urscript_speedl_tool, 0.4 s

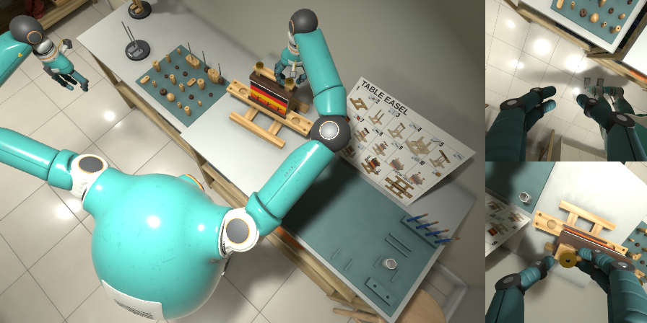R 146 816 605, 0 100 0, -99 0 14, 35, tips 0 -26 145, 12 26 147, -12 26 147. L -562 801 579, 0 100 0, 95 0 -33, 30, tips 0 25 146, 12 -23 147, -12 -23 147. Base. Camera 1102, -2 93 36, 100 2 0

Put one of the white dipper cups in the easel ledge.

speedl(in_tool([0.045, -0.011, -0.036, -0.16, -0.02, -0.53]), a=5) # right
rq_move(162) # right
set_thumb([0.000, -0.008, 0.000]) # right
set_index([0.000, 0.006, 0.000]) # right
set_middle([0.000, 0.006, 0.000]) # right
speedl(in_tool([0.000, 0.000, 0.000, 0.00, 0.00, 0.00]), a=5) # left
rq_move(194) # left
set_thumb([0.000, 0.000, 0.000]) # left
set_index([0.000, 0.000, 0.000]) # left
set_middle([0.000, 0.000, 0.000]) # left
set_base([0.000, 0.000, 0.000])
